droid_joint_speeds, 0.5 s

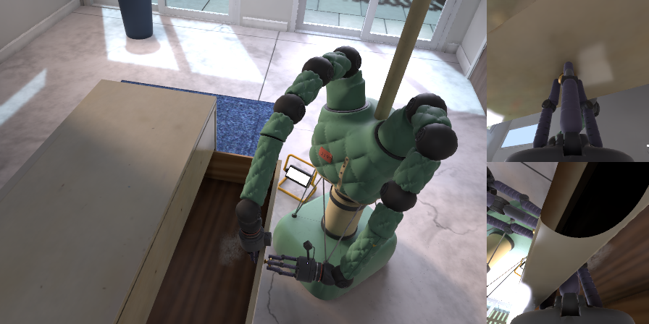R joints -16 86 14 39 -14 51 -78, 601 105 544, -11 11 -99, 96 26 -8, 5. L joints 39 70 68 16 -89 -74 -164, 563 145 539, 71 -70 0, 70 71 -7, 30. Torso joints 99. Camera 1100 680 1692, -43 -59 -68, -83 56 5

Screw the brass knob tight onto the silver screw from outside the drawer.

[0.00, 0.00, 0.00, 0.00, 0.00, 0.00, 0.00, 1.00, 0.00, 0.01, -0.01, 0.00, 0.00, -0.01, 0.00, 0.60, 0.000]
